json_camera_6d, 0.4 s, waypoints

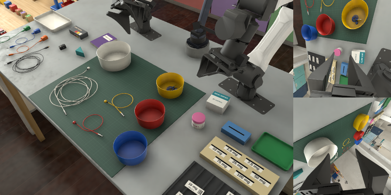R -47 -276 1064, 5 100 -8, 64 -10 -76, 75. L 177 -76 819, -32 77 55, 74 -16 66, 44. Camera 689, -7 -70 -71
{"right": {"position": [-0.047, -0.276, 1.064], "rotation": [0.766, 0.016, 0.643, 0.641, -0.097, -0.761], "gripper": 0.075}, "left": {"position": [0.177, -0.076, 0.819], "rotation": [-0.596, -0.615, 0.516, 0.735, -0.160, 0.659], "gripper": 0.044}}

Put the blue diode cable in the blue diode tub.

{"right": {"position": [-0.047, -0.276, 1.064], "rotation": [0.766, 0.016, 0.643, 0.641, -0.097, -0.761], "gripper": 0.075}, "left": {"position": [0.151, -0.091, 0.839], "rotation": [-0.005, -0.622, 0.783, 0.951, 0.239, 0.196], "gripper": 0.044}}
